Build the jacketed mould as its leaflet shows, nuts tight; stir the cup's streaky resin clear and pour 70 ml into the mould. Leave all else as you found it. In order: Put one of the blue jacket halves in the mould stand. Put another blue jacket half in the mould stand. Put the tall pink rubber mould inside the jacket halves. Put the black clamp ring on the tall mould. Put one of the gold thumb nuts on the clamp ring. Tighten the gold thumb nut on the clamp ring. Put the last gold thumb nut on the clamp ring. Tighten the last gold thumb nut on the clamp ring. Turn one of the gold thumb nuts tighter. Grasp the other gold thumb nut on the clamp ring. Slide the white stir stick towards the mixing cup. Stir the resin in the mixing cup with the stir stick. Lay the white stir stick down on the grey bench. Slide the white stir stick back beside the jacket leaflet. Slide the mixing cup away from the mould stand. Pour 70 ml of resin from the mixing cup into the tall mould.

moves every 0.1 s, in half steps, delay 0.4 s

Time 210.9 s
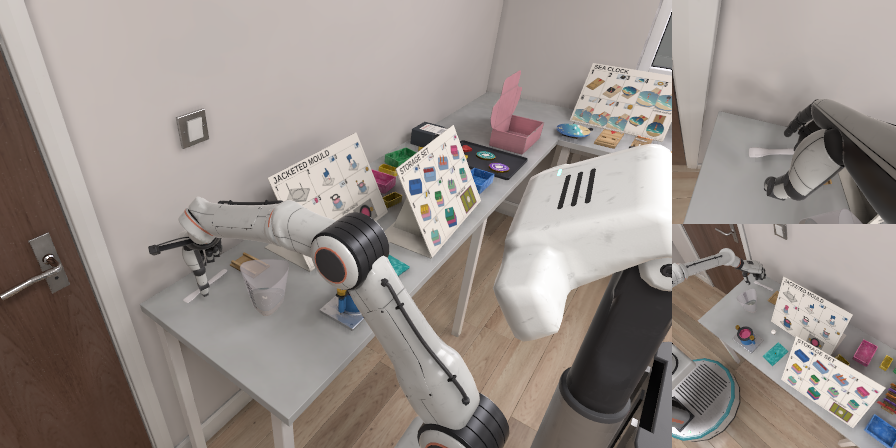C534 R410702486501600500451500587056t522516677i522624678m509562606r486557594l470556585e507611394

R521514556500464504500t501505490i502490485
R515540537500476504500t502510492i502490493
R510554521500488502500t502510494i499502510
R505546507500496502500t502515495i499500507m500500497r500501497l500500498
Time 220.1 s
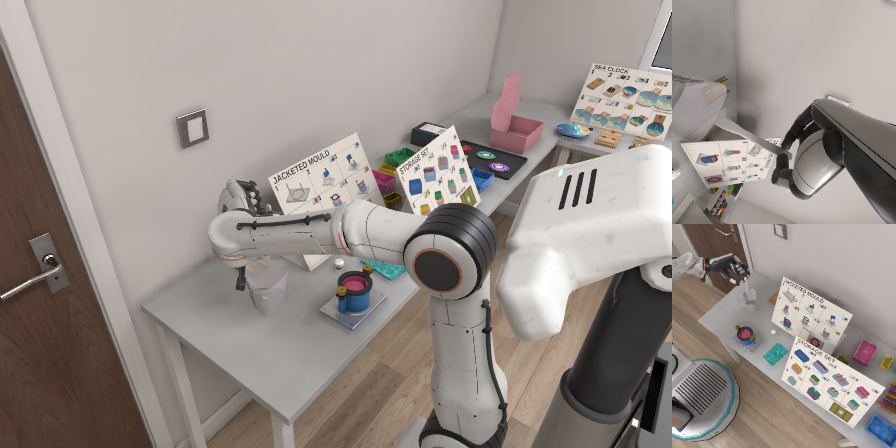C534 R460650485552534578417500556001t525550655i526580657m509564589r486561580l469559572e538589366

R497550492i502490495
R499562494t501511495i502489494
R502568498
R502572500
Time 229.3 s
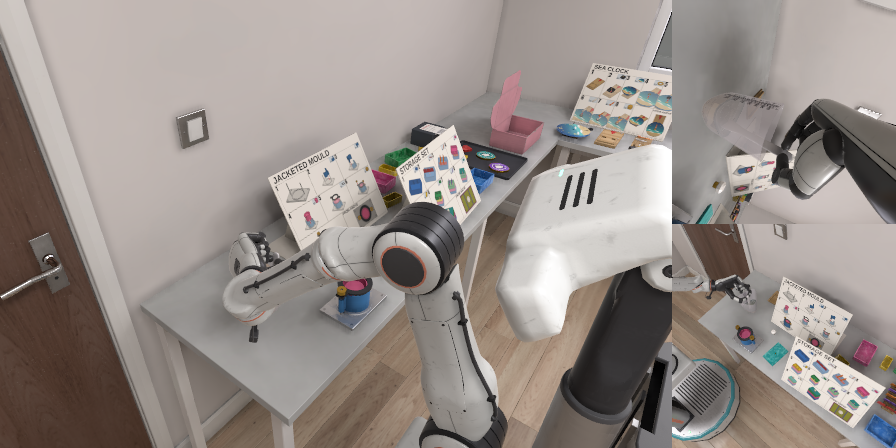C534 R462683480551534579416499554000t525550655i526580657m509564589r486561580l469559572e529593372

R517498538
R532498527
R541496508
R541498488
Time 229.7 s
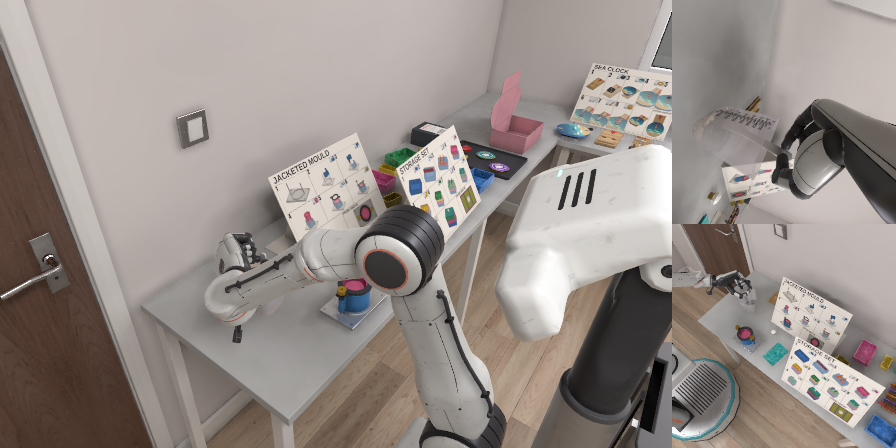C534 R454683482552534578417500555000t525550655i526580657m509564589r486561580l469559572e523595374

R529498471
R512498461
R489498463
R475498470
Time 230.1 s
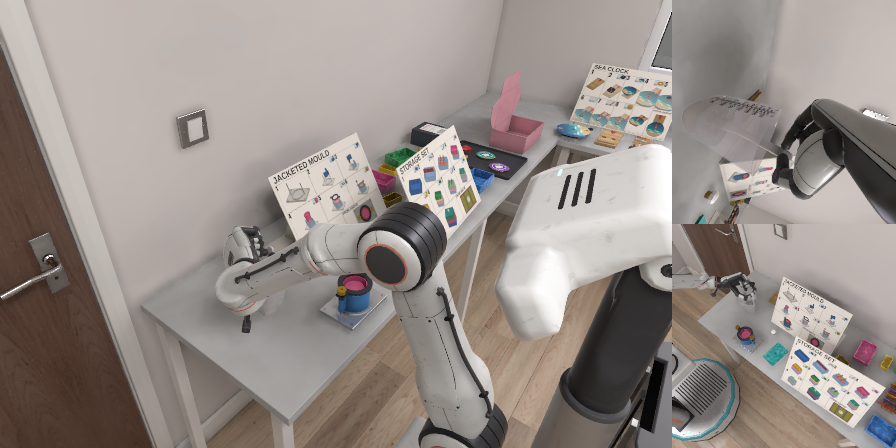C534 R460683487552535578417500555000t524550655i526580657m509564589r486561580l468560572e525594375

R479500484
hold
hold
hold
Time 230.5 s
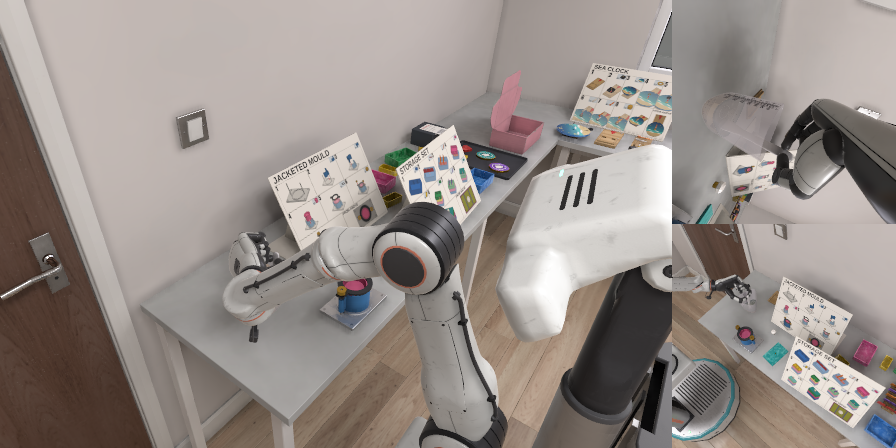C534 R462683480551534579416499554000t524550655i526580657m509564589r486561580l468560572e529593372

R502498498
hold
R492498503
R475498512
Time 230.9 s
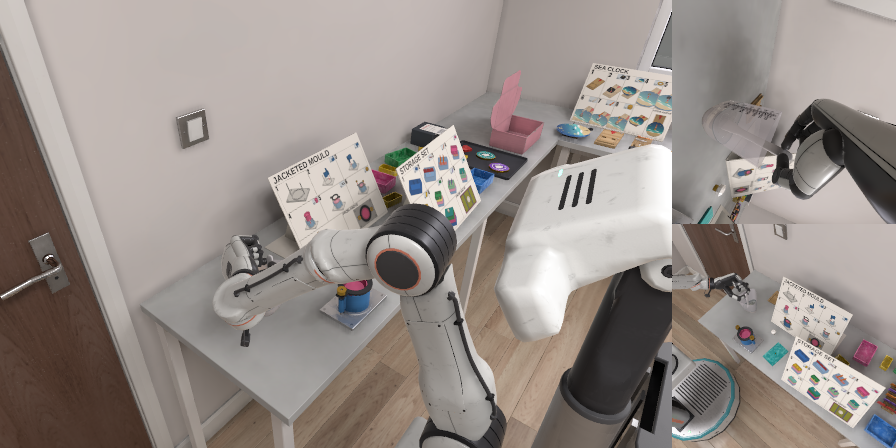C534 R459683478552534578416500555000t524550655i526580657m509564589r486561580l468560572e527593372

R470498523
R483500537
R504498541
R525498534
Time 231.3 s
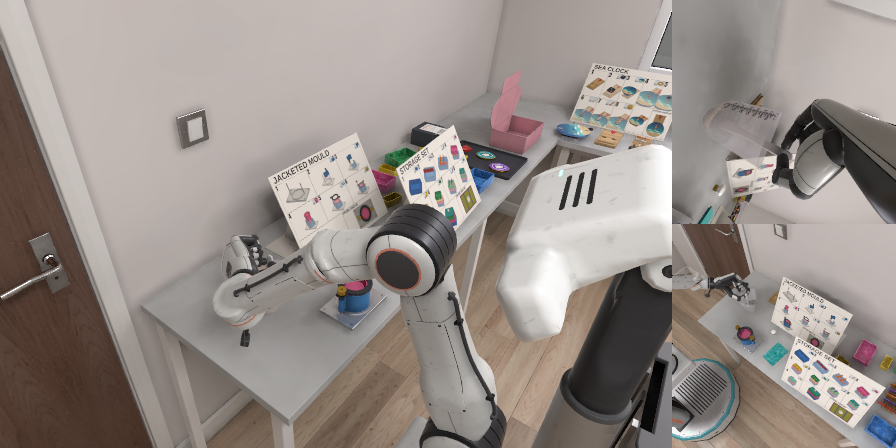C534 R459683478552534578416500555000t524550655i526580657m509564589r486561580l468560572e527593372

R539496518
R545498496
R536498477
R519498464
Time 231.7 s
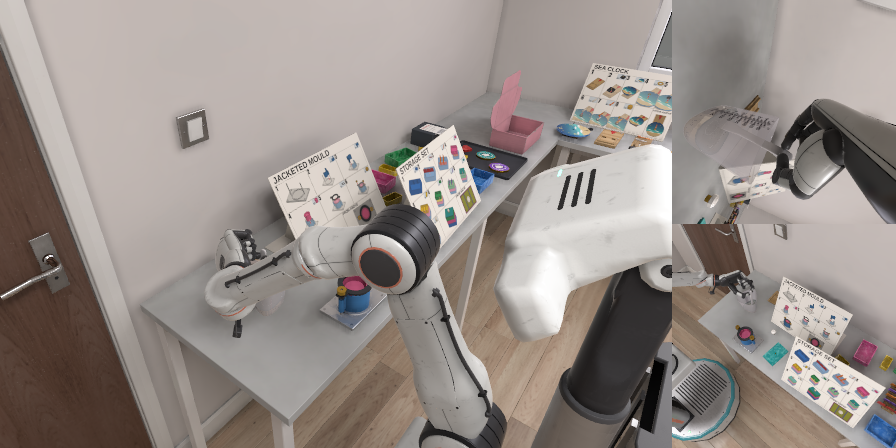C534 R455683485552534578417500556000t524550655i526580657m509564589r486561580l468560572e522596376

R500498460
R481498464
R466500481
R460500502
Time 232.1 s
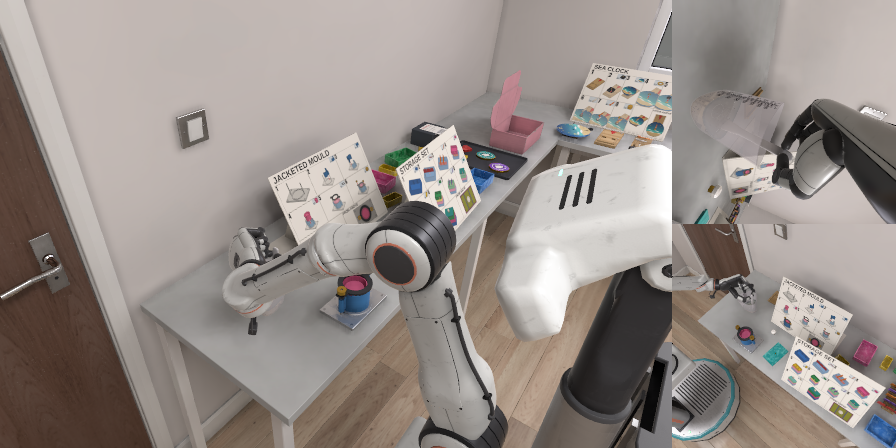C534 R463683485551535579416500555000t524550655i526580657m509564589r486561580l468560572e528593374

R468500521
R483498537
R504498541
R525498534
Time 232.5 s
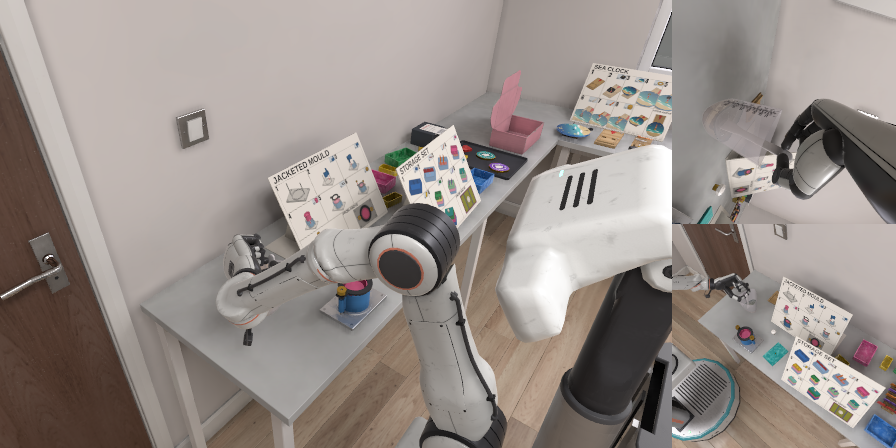C534 R459683479551534579416499555000t524550655i526580657m509564589r486561580l468560572e527593372

R539496518
R543496496
R536498477
R521500464
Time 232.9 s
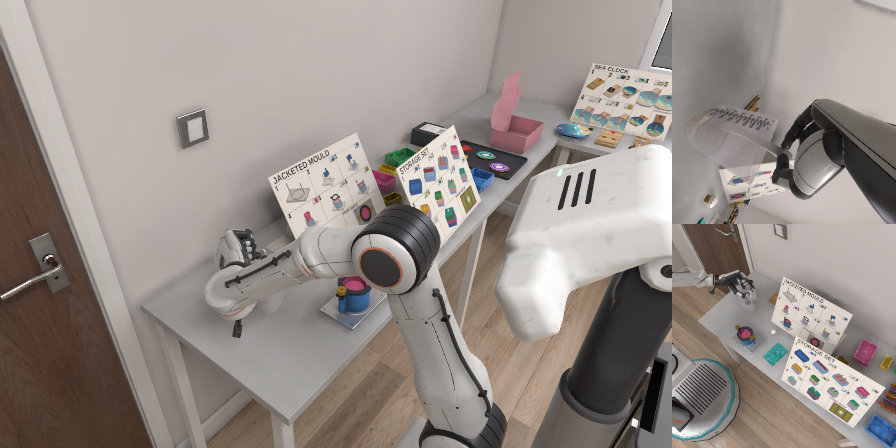C534 R455683485552534578417500556000t524550655i526580657m509564589r486561580l468560572e522596376

R500500460
R479498464
R466498481
R460498502
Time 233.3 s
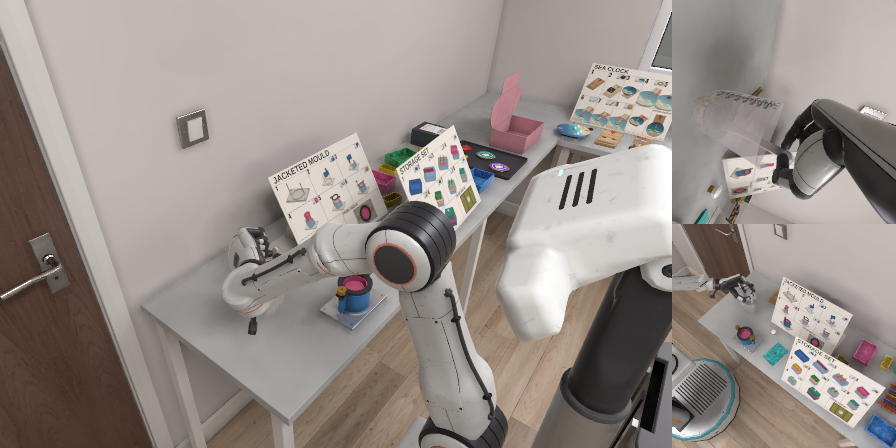C534 R463683485551535579416500555000t524550655i526580657m509564589r486561580l468560572e528593374

R468500521
R483500537
R504498539
R525496534
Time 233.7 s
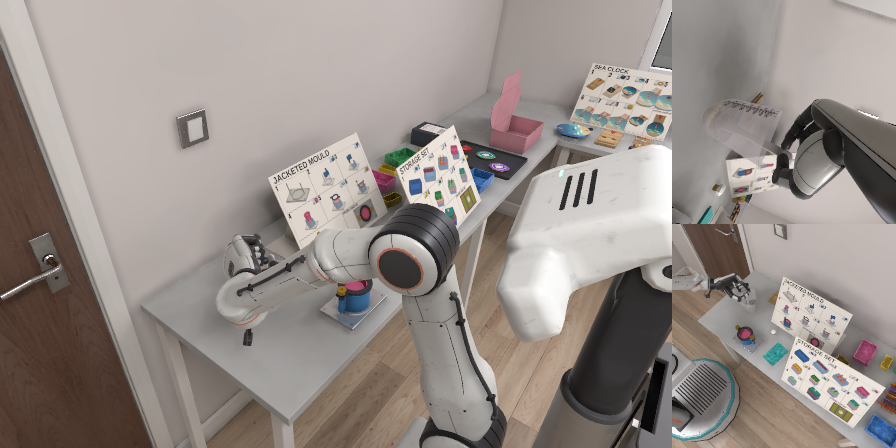C534 R459683479551534579416499555000t524550655i526580657m509564589r486561580l468560572e527593372

R539496518
R543498496
R534498477t501510496
R521498464
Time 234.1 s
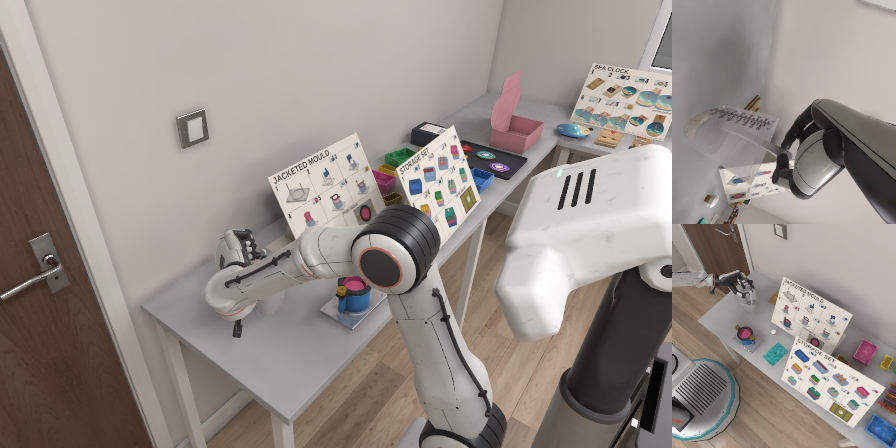C534 R455683485552534578417500556000t524550655i526580657m509564589r486561580l468560572e522596376

R500498460
R479498464
R466500481
R462500502
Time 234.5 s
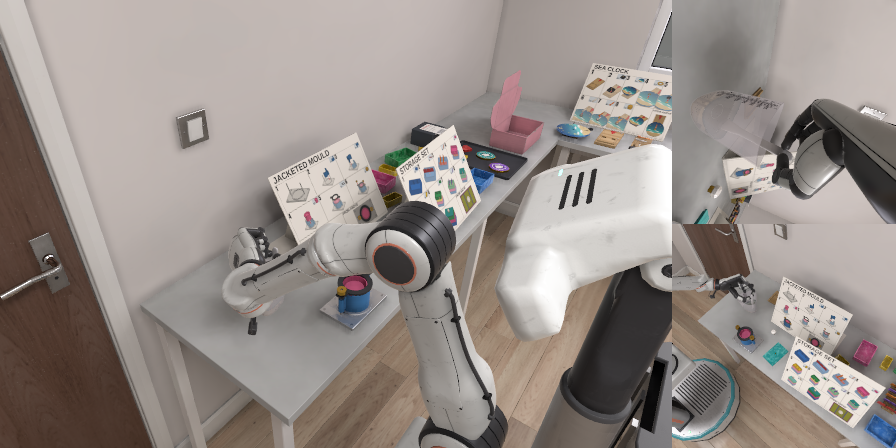C534 R462683485551535579416500555000t524550655i526580657m509564589r486561580l468560572e528593374

R468500523
R483498537
R504498539
R525498534
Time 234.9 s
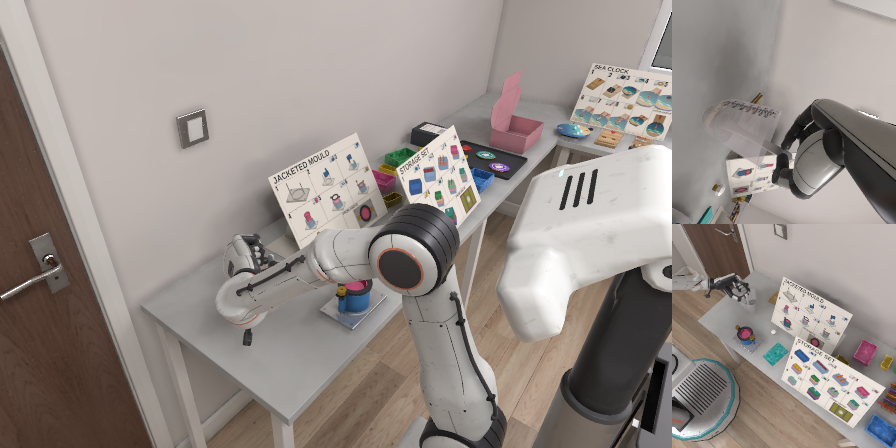C534 R459683478551534579416499555000t525550655i526580657m509564589r486561580l468560572e527593372

R539498518
R544496498
R536496477
R521498464
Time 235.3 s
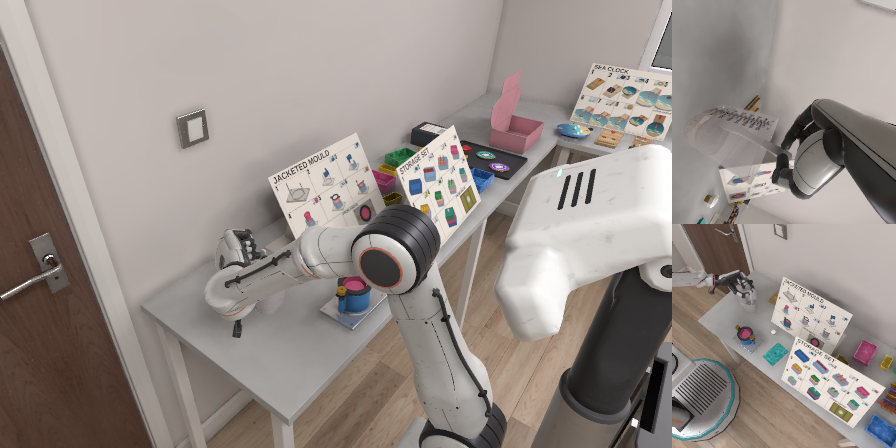C534 R455683485552534578417500556000t525550655i526580657m509564589r486561580l468560572e522596376

R500500460
R479500466
R474500476
hold
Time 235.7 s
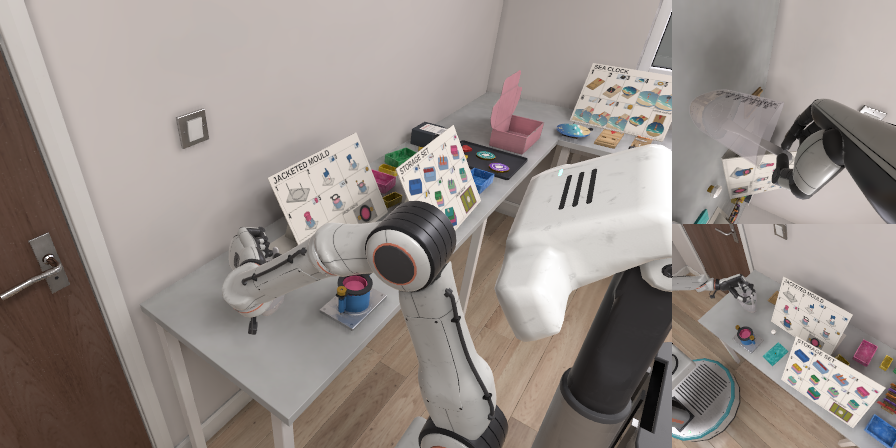C534 R463683485551535579416500555000t525550655i526580657m509564589r486561580l468560572e528593374

R498498498
hold
hold
R485498507
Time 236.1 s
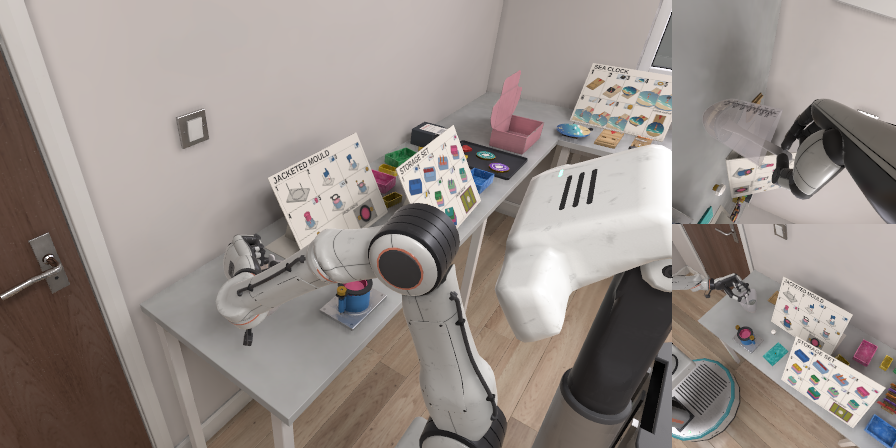C534 R460683478551534579416500555000t525550655i526580657m509564589r486561580l468560572e527593372

R470498517
R475498530
R492498539
R515498537
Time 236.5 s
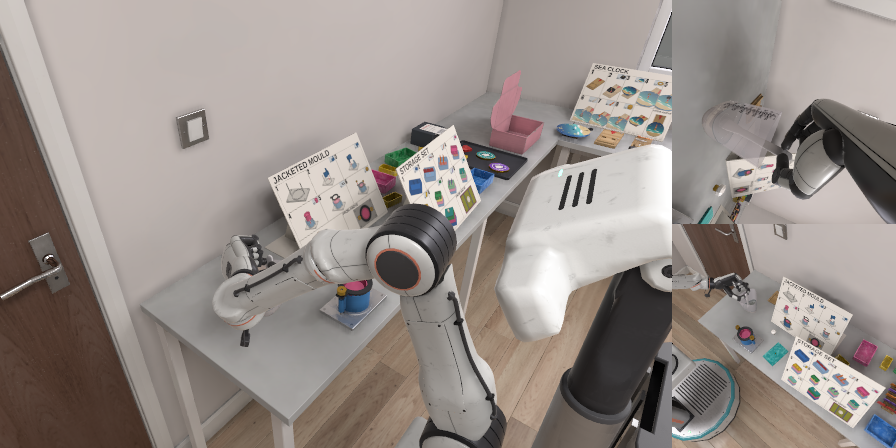C534 R459683478552534578416500555000t525550655i526580657m509564589r486561580l468560572e527593372

R532498527
R541496508
R541498488
R529498471
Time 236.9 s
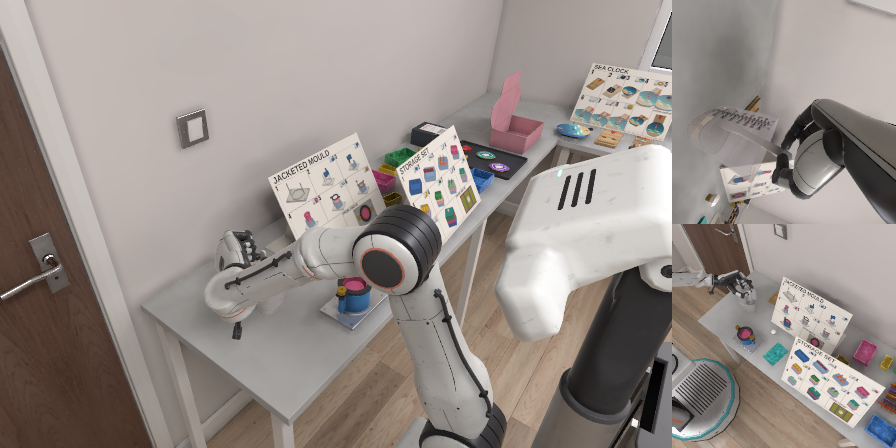C534 R454683484552534578417500556000t525550655i526580657m509564589r486561580l468560572e522595375

R512498461
R490498461
R473500471
R461500490
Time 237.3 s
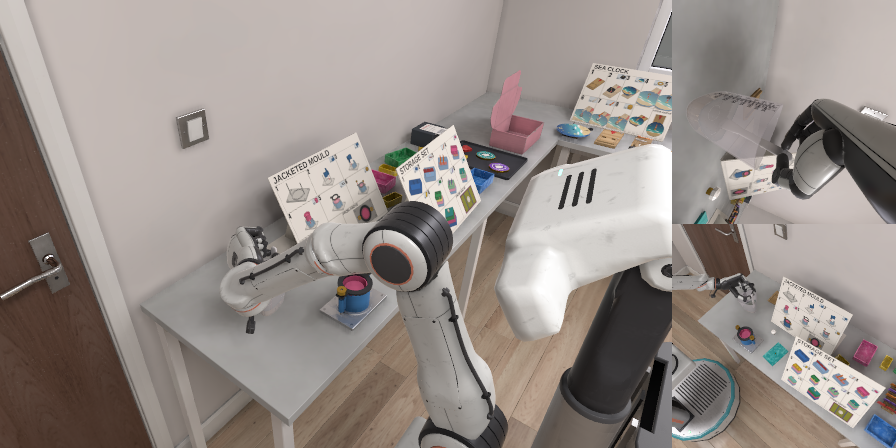C534 R462683486551535578416500555000t525550655i526580657m509564589r486561580l468560572e527594375

R461498510
R475498530
R492498541
R515498537
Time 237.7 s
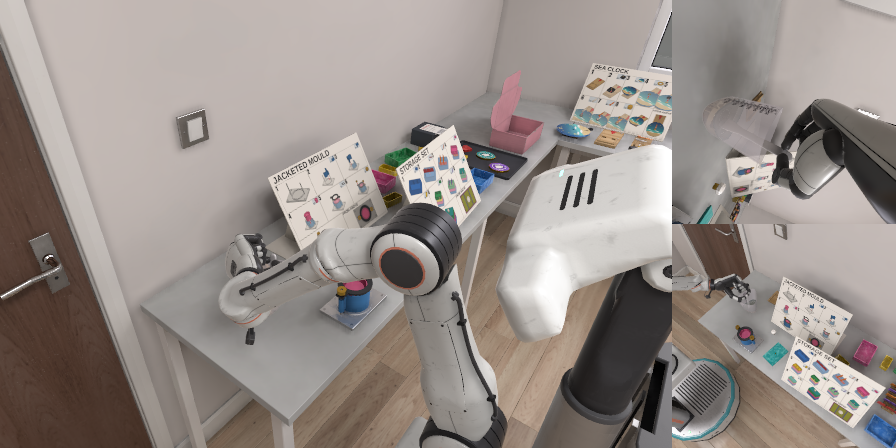C534 R460683479551535579416499555000t525550655i526580657m509564589r486561580l468560572e528593372

R532498527
R541496508
R541498488
R529498469
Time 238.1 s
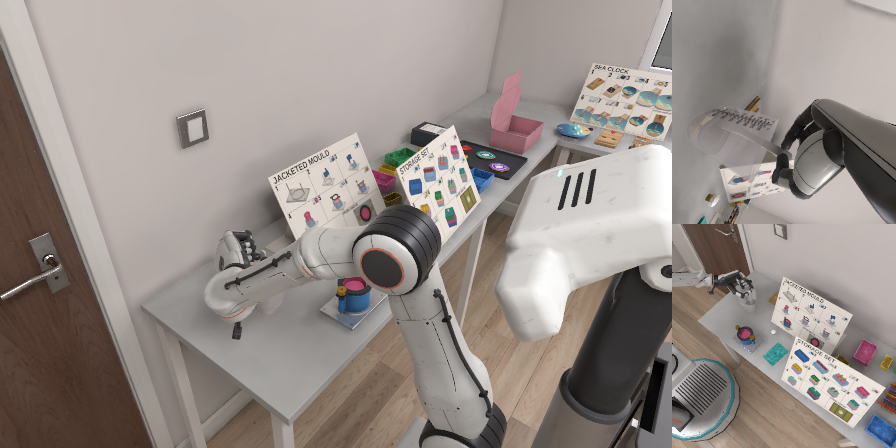C534 R454683484552534578417500556000t525550655i526580657m509564589r486561580l468560572e522596375

R512498461
R489498463
R473500471
R461500490
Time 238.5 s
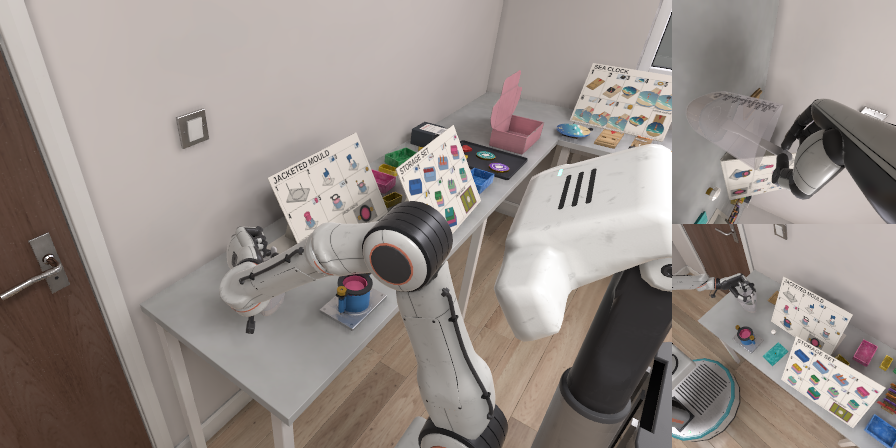C534 R462683486551535578416500555000t525550655i526580657m509564589r486561580l468560572e527594375

R461498510
R475498530
R494498540
R514498539
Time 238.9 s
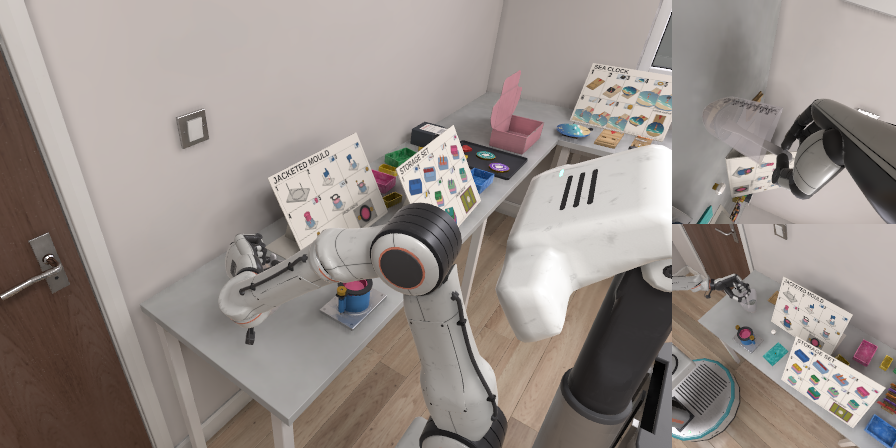C534 R460683479551535579416499555000t525550655i526580657m509564589r486561580l468560572e528593372

R532498527
R542498506
R541498488
R529498471
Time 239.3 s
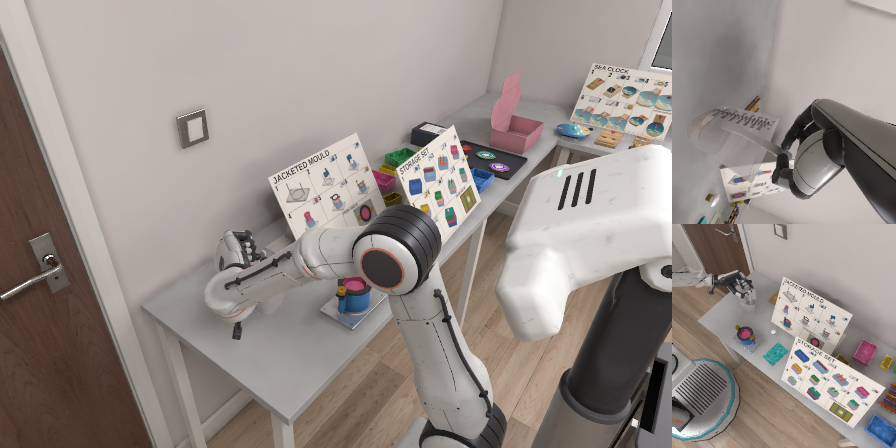C534 R454683484552534578417500556000t525550655i526580657m509564589r486561580l468560572e522596375

R513498463
R505498472
hold
hold
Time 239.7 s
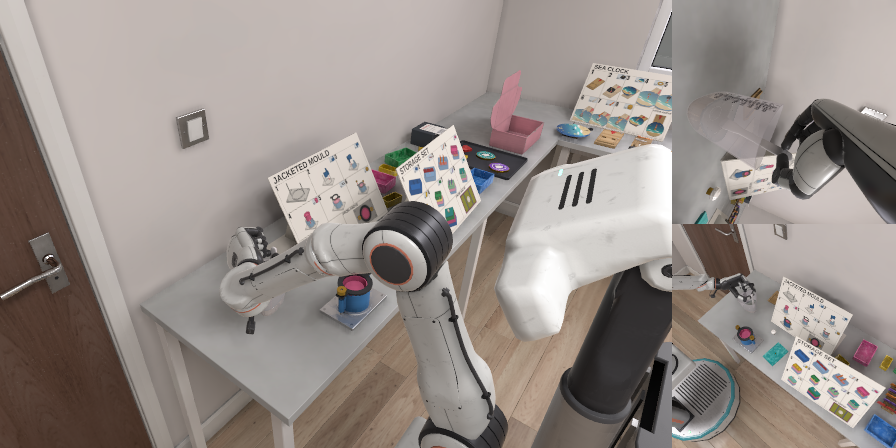C534 R462683486551535578416500555000t525550655i526580657m509564589r486561580l468560572e527594375

hold
hold
R502478500
R502454500
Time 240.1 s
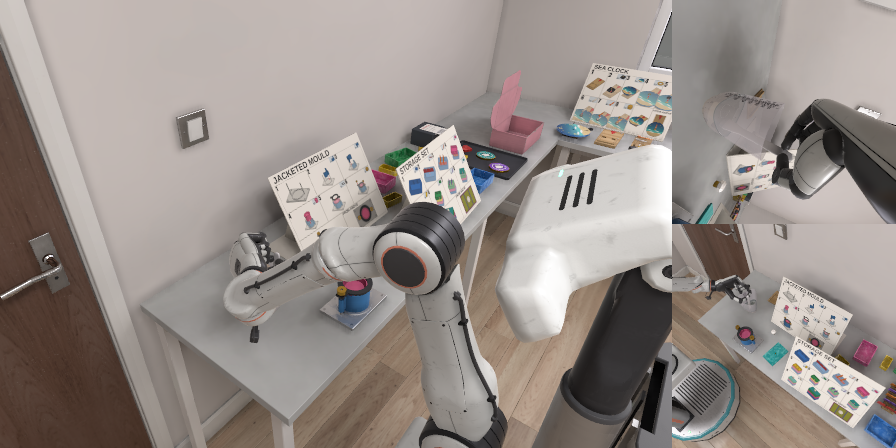C534 R463683481551534579416500555000t525550655i526580657m509564589r486561580l468560572e529592372

R502420498
R500396498
R500382498491500505500
R498386500483500512500
